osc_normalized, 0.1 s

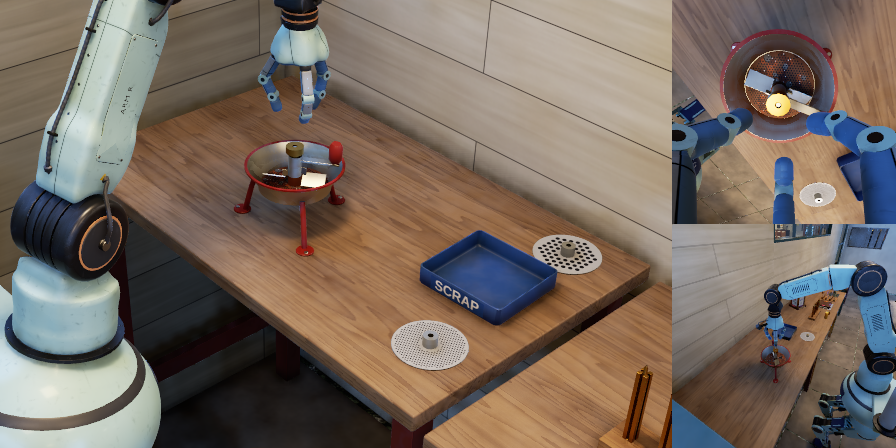R 466 92 228, 0 -1 -100, 53 -85 1, 50, tips 0 -39 147, 26 15 147, -26 15 147. Base. Camera -658 -1165 1102, 58 60 -55, 73 -68 2

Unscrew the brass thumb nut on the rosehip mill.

[0.000, 0.000, 0.000, 0.000, 0.000, 0.000, 0.44, 0.000, -0.025, -0.006, -0.036, -0.021, -0.013, 0.036, -0.021, -0.013, 0.000, 0.000, 0.000]
